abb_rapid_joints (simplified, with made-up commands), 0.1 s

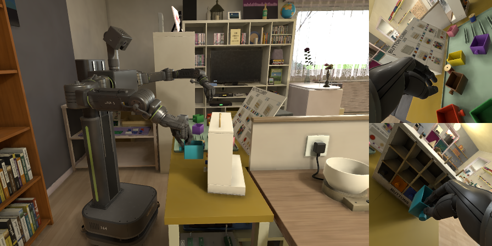R joints 90 71 -91 66 106 -41 -20, 619 -511 930, 22 4 -97, 96 14 23, 0, tips 12 34 104, 21 44 106, 6 46 105, -8 36 47, -18 35 43. L joints 97 65 -95 93 104 -48 -16, 582 277 952, 11 -9 -99, -76 64 -14, 6, tips 12 -31 104, 20 -48 105, 5 -49 105, -8 -34 55, -18 -33 50. Torso joints 626. Base. Camera 805 -1180 1200, -25 93 -27, 97 26 -2
T_ROB_R: MoveAbsJ [89.9,70.9,-90.6,66.2,105.8,-41.0,-20.1], v10, fine, tool0;
T_ROB_R: g_MoveTo 0.0;
T_ROB_R: Set_thumb [12.3,33.9,104.3];
T_ROB_R: Set_index [20.7,43.6,105.6];
T_ROB_R: Set_middle [6.0,45.8,105.4];
T_ROB_R: Set_ring [-8.3,36.2,47.3];
T_ROB_R: Set_little [-18.2,35.1,42.9];
T_ROB_L: MoveAbsJ [97.4,64.9,-94.6,93.1,104.5,-48.2,-16.2], v10, fine, tool0;
T_ROB_L: g_MoveTo 5.5;
T_ROB_L: Set_thumb [12.1,-30.5,104.3];
T_ROB_L: Set_index [20.2,-48.4,105.1];
T_ROB_L: Set_middle [4.9,-48.9,105.0];
T_ROB_L: Set_ring [-7.9,-33.9,55.1];
T_ROB_L: Set_little [-17.8,-33.0,50.3];
Set_torso [625.6];
Set_base [0.0,0.0,0.0];

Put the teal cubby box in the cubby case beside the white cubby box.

T_ROB_R: MoveAbsJ [89.3,68.1,-90.0,59.7,105.7,-41.2,-21.1], v300, fine, tool0;
T_ROB_R: Set_thumb [14.9,46.7,99.4];
T_ROB_R: Set_index [18.0,37.0,102.8];
T_ROB_R: Set_middle [5.1,39.3,102.1];
T_ROB_R: Set_ring [-8.4,36.4,47.2];
T_ROB_R: Set_little [-17.9,35.1,42.9];
T_ROB_L: g_MoveTo 5.2;
T_ROB_L: Set_thumb [12.1,-30.3,104.3];
T_ROB_L: Set_index [20.2,-48.5,105.1];
T_ROB_L: Set_middle [4.9,-49.0,105.0];
T_ROB_L: Set_ring [-7.9,-33.9,55.2];
T_ROB_L: Set_little [-17.7,-33.0,50.3];
Set_base [0.1,0.1,0.0];
